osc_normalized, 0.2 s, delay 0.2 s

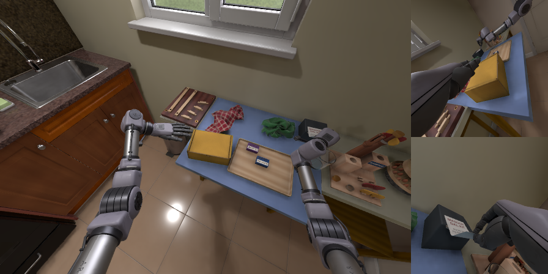R 592 -673 118, 27 -57 -78, 40 -66 63, 0, tips 15 39 123, 21 49 124, 5 44 66, -11 40 59, -27 38 54. L 654 112 114, 2 -32 -95, -7 94 -32, 29, tips 56 -104 74, 30 -143 97, 5 -153 102, -20 -144 98, -44 -122 85. Base. Head -6 54. Camera 232 -7 718, 58 -6 -81, -11 -99 0

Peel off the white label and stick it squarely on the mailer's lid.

[-0.039, 0.207, 0.175, -0.001, -0.004, 0.032, 1.00, 0.000, 0.000, 0.000, 0.000, 0.000, 0.000, 0.000, 0.006, -0.002, -0.001, 0.006, -0.005, -0.001, 0.003, -0.008, 0.000, 0.000, 0.000, 0.000, 0.000, 0.000, 0.39, 0.000, 0.000, 0.000, 0.000, 0.000, 0.000, 0.000, 0.000, 0.000, 0.000, 0.000, 0.000, 0.000, 0.000, 0.000, 0.000, 0.000, 0.000, 0.000, 0.000]
